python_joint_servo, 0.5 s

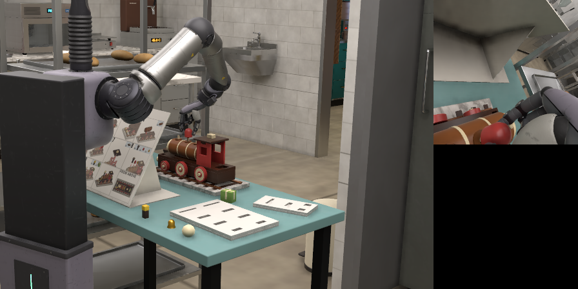R joints 138 20 13 94 15 -59 -116, 462 -95 161, -1 2 -100, -28 96 2, 11, tips 13 23 104, 13 55 105, 5 38 54, -9 36 48. Torso joints 829. Base. Camera -1357 -1273 615, 84 49 -22, 51 -86 2
arm.servo_j([2.414, 0.350, 0.236, 1.637, 0.257, -1.032, -2.016])
arm.gripper.move(0.011)
arm.move_thumb(0.013, 0.023, 0.104)
arm.move_index(0.013, 0.055, 0.105)
arm.move_middle(0.005, 0.038, 0.054)
arm.move_ring(-0.009, 0.036, 0.048)
torso.move(0.829)
base.move(0.000, 0.000, 0.000)

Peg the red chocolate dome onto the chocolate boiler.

arm.servo_j([2.400, 0.348, 0.237, 1.643, 0.253, -1.012, -2.023])
arm.gripper.move(0.000)
arm.move_thumb(0.013, 0.030, 0.102)
arm.move_index(0.014, 0.049, 0.104)
arm.move_middle(0.005, 0.037, 0.054)
